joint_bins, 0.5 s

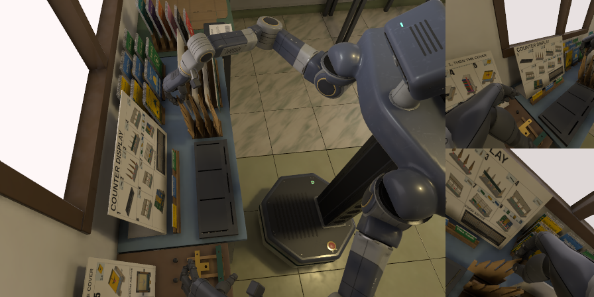R joints 51 91 -73 79 72 -78 29, 601 -287 975, -7 0 -100, 100 -2 -7, 0, tips 15 41 124, 23 54 125, 6 54 125, -10 41 58, -20 38 56. L joints 56 67 -38 73 90 -94 -3, 534 299 1004, -13 -55 -83, -93 35 -9, 96, tips 15 12 123, 21 -106 124, 4 -106 125, -13 -107 122, -28 -104 102. Torso joints 483. Base. Camera 503 367 1750, -4 -49 -87, -99 11 -1

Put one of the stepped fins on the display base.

96 130 124 140 127 131 144 0 128 128 128 128 128 128 128 128 128 128 128 128 128 128 128 128 128 128 129 128 128 128 255 128 128 128 128 128 128 128 128 128 128 128 128 128 128 128 128 128 128 128
